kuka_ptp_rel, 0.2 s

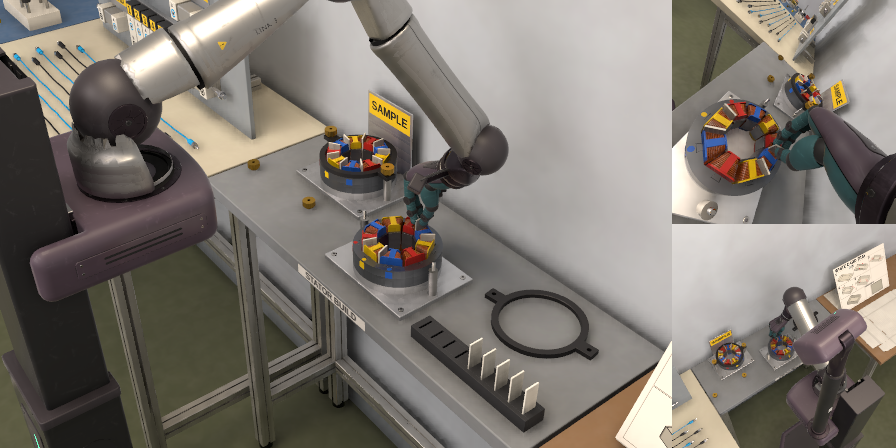R joints 8 69 -19 79 -114 -69 28, 542 -56 944, 4 8 -100, 4 100 8, 0, tips 15 40 124, 24 53 126, 7 54 125, -10 42 56, -22 41 51. Torso joints 881. Base. Camera -268 -969 1806, 46 67 -58, 81 -58 -2

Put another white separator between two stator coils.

PTP_REL {A1 0.02, A2 0.24, A3 0.03, A4 -0.17, A5 0.07, A6 0.05, A7 -0.05}
